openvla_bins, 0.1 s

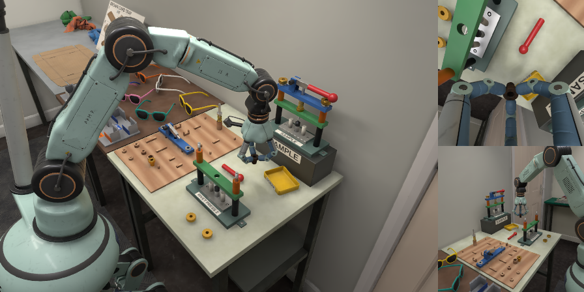R 110 40 1044, 0 79 62, 77 -40 51, 20, tips 0 -18 131, 15 8 131, -15 9 131. Base. Camera 813, 0 -79 -61

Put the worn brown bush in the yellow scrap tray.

143 129 136 130 130 126 9 128 128 128 127 129 129 128 128 128 128 128 128
